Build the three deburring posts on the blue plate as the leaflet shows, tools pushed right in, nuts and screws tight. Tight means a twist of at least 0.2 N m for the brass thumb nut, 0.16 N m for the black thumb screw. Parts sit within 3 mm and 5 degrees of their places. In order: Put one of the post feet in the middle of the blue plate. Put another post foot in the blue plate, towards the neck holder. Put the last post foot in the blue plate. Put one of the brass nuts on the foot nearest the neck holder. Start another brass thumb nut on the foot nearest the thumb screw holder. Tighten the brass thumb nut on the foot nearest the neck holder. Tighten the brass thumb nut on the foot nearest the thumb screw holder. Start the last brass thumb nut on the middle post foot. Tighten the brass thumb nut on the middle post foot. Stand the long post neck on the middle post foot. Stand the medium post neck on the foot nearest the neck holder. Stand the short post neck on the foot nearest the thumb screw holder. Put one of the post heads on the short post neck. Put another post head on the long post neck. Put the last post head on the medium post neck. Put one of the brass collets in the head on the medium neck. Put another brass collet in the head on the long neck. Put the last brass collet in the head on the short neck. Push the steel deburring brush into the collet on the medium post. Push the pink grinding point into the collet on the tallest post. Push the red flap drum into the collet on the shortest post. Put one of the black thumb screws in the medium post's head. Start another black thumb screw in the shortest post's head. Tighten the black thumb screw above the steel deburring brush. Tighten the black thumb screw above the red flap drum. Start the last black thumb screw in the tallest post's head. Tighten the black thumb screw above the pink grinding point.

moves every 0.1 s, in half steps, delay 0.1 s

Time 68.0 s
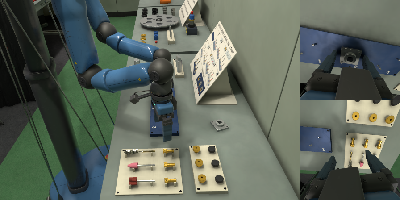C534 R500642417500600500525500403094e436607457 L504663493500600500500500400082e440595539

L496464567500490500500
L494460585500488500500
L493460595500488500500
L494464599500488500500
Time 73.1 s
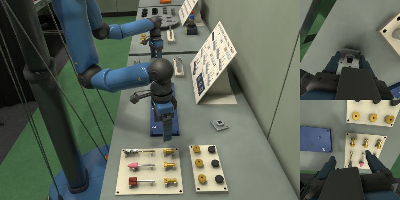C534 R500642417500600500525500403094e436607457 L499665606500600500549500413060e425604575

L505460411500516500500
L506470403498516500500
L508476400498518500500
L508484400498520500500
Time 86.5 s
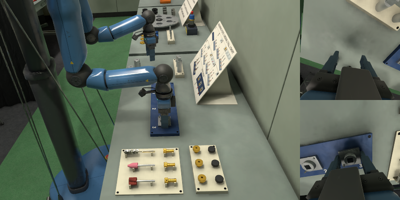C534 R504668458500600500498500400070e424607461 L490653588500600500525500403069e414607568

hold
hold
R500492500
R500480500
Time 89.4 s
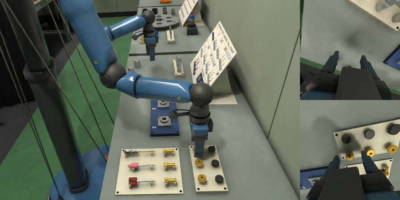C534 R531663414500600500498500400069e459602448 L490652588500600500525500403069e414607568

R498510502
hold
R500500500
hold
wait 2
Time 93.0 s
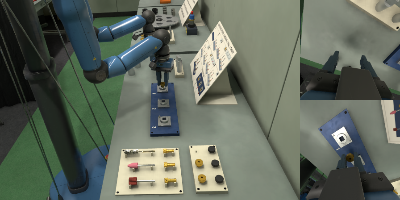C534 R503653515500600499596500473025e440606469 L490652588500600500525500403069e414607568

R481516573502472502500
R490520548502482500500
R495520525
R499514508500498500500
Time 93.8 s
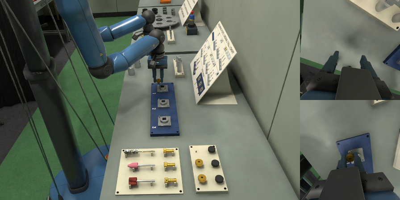C534 R499659529500600500600500490025e443605473 L490652588500600500525500403069e414607568

R500500500
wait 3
R498502500
R498504502
R498506502
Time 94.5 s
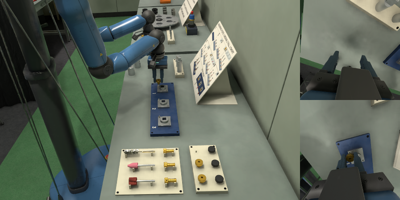C534 R499659529500600500600500490025e443605473 L490652588500600500525500403069e414607568

R498506500
R500504500
R500504500
hold
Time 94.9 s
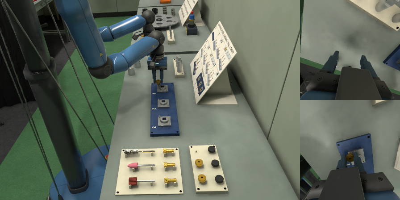C534 R499660529500600500600500490025e443605473 L490652588500600500525500403069e414607568

hold
hold
R500504500
R500506500500508500500
R500504500502550500500
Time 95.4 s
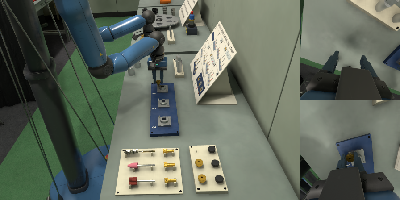C534 R499661529500600500599500490025e443605473 L490652588500600500525500403069e414607568

R498502500502594500500
R498502500500614500500
R498502500500618502500
R498502500500618502500
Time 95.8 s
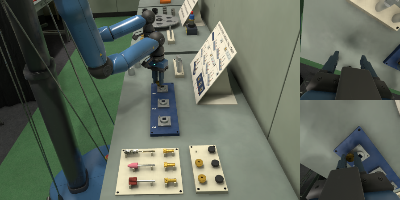C534 R499661529500600500570500428025e442606473 L490652588500600500525500403069e414607568

R498500500500610500500
R498500500500568500500
hold
hold
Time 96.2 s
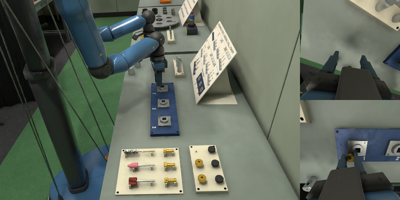C534 R500661529500600500513500401025e442606473 L490653588500600500525500403069e414607568

hold
R498502500500500500519
hold
hold
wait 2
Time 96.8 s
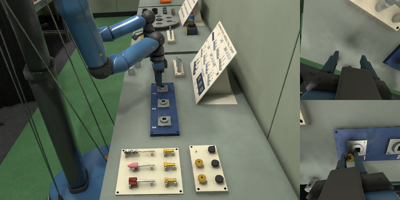C534 R499662529500600500513500401042e442606473 L490652588500600500525500403069e414607568

hold
R500492500
R500482500
R501476490
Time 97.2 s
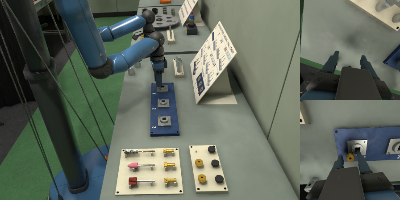C534 R499661529500600500513500401044e442606473 L490652588500600500525500403069e414607568

R505478473500502500500
R510482450
R517482427500502500500
R519484411
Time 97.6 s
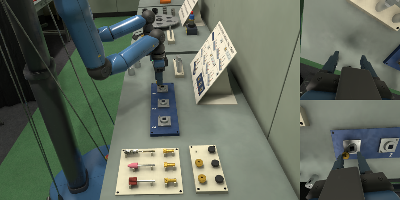C534 R501656521500600500512500401044e440606469 L490653588500600500525500403069e414607568

R521482405500502500500
R520484401500504500500
R520486401498504500500
R522488401
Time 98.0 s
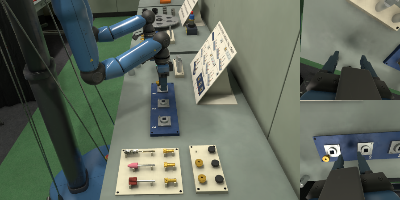C534 R505652500500600501510501401044e435607463 L490652588500600500525500403069e414607568

R522492401498502500500
R522494399498504500500
R522498399
R522500399498502500500
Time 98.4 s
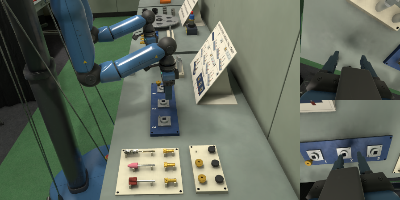C534 R510651478500600500508501400044e433607462 L490652588500600500525500403069e414607568

R522500399500504498500
R522500399
R522500399498502500500
R524498398496504500500
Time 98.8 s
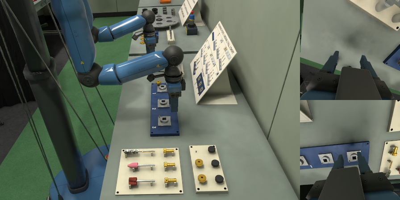C534 R514651456500600501506501400044e437607460 L490652588500600500525500403069e414607568

R522500399
R522500399498502500500
R524500398500504500500
R524502398
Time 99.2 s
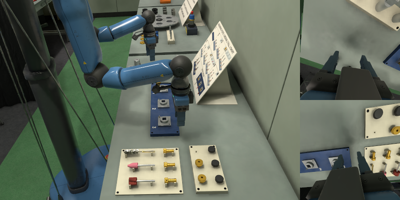C534 R519651434500600501504501400044e445606456 L490652588500600500525500403069e414607568

R522504399498502500500
R522506399
R524508398498504500500
R524510400
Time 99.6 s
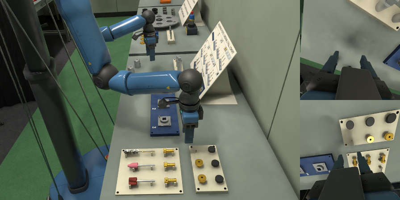C534 R524652412500600501502501400044e455603447 L490652588500600500525500403069e414607568

R522512401498504498500
R520514403
R519516409498502500500
R517518427498502500500
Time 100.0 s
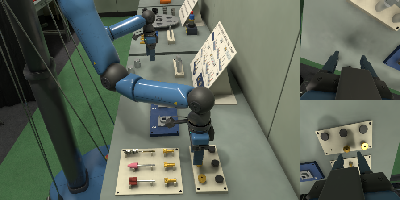C534 R528655390500600501499501400044e465596435 L490652588500600500525500403069e414607568

R513522454
R505520477
R501514494
R502506500
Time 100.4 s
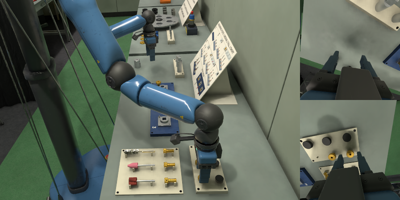C534 R530660381500600500499500400044e468593431 L490652588500600500525500403069e414607568

R500504502
R500502500
hold
hold
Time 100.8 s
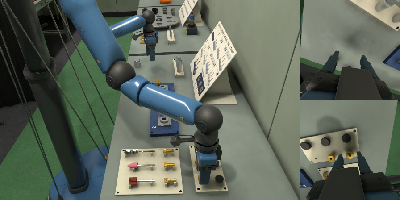C534 R530661381500600500499500400044e468593431 L490652588500600500525500403069e414607568

hold
R500506500
R500514500
R500516500
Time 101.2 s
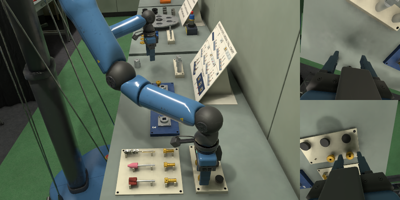C534 R530662381500600500499500400044e468593431 L490652588500600500525500403069e414607568

R498514500
R498510500
hold
hold
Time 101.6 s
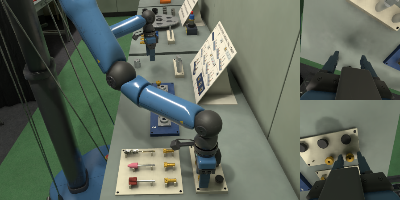C534 R530664381500600500499500400044e468593431 L490652588500600500525500403069e414607568

hold
R500500500500500500460 L500498500500500500467
R500500500500500500460
R500498500500500500460 L500500500
hold
R500500500500500500466
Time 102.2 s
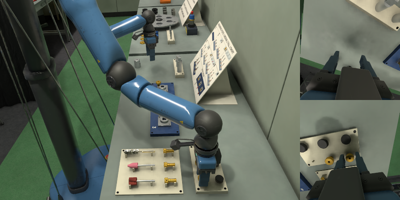C534 R530664381500600500499500400026e468593431 L490652588500600500525500403052e414607568

R500500500
hold
hold
R500492500 L501498494500494500500
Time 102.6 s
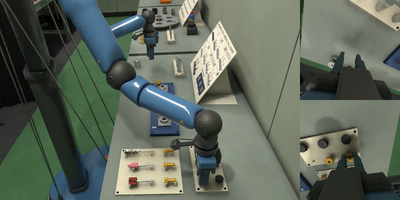C534 R530664381500600500499500400025e468593431 L490652588500600500526500403036e414607568

R500478500 L502496484500482500500
R495466513500488500500 L504494469500466500500
R486460532500466500500 L507492455500448500500
R478462555500444500500 L509490440500432500500
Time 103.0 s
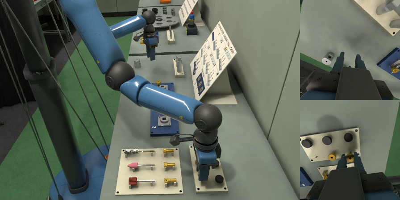C534 R529658385500600500511500401025e465596434 L491651581500600500549500413036e414607567

R471468574500426500500 L510490432500422500500
R466476583500416500500 L511492428498418500500
R466482587502412502500 L511494428498416500500
R466488587502410502500 L511498428500416500500
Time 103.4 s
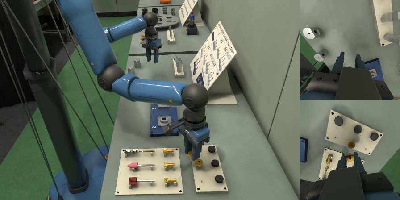C534 R522652402500600500565499424025e455602445 L494650566500600500590500457036e415606565

R466492587500410502500 L511500426500418500500
R466496587500410500500 L511500426498416500500
R466498587502410500500 L513500426498416498500
R466500587502412500500 L511504428498416498500
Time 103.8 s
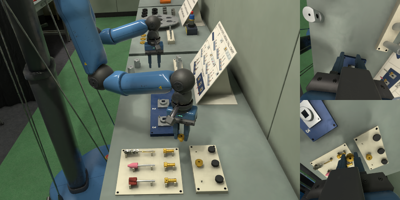C534 R515651421500600500599500483025e443606455 L496650549500600501598500519036e419606563

R466500585500412500500 L511508428498416500500
R466502585500412500500 L512510430500420500500
R466504585500412502500 L510514436500426500500
R466506585500412502500 L508518449498442500500
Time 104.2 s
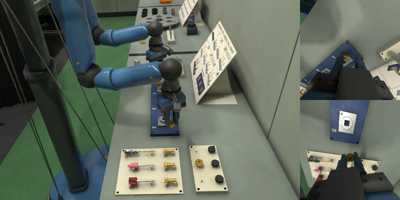C534 R507651442500600499583501556025e432607461 L499653532500600500566500575036e424605559

R468508584502412500500 L504524467498462500500
R468510584502414500500 L502522484500480498500
R469512580502418500500 L500514496
R476518565502432500500 L498508500
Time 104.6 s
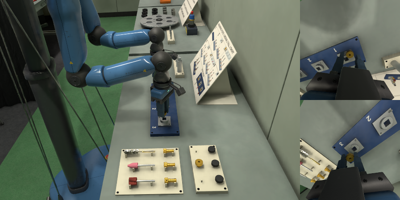C534 R501653458500600499539500592025e422607461 L499657529500600500556500583036e425604557

R483524542502456500500 L500504500
R492522521502478500500 L502502500
R497516508500492500500
R500508502 L500500500
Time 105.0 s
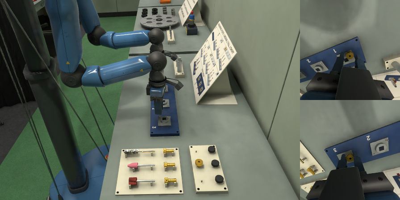C534 R498658464500600500518500598025e419606460 L499657529500600500556500583036e424604557

R500504500
R500502500
hold
R500500500
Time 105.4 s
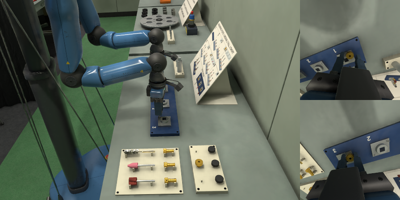C534 R498659464500600500518500598025e418606460 L499657529500600500556500583036e424604557

hold
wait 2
R498502500 L500506500
L500514500
R498504500 L500518500
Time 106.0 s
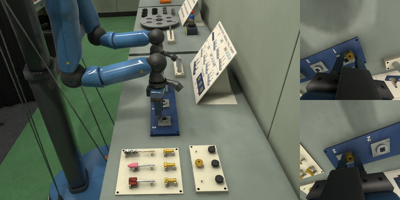C534 R498659464500600500518500598025e418606460 L499659529500600500556500583036e424604557

R500506500 L502516500
R500506500
R500504500 L500502500
R500502500
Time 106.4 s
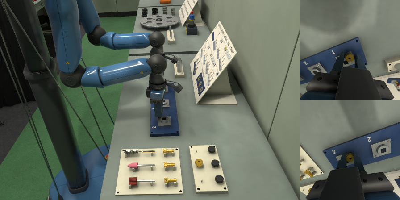C534 R498660464500600500518500598025e418606460 L500661529500600500556500583036e425604557

hold
hold
L500500500500500500464
hold
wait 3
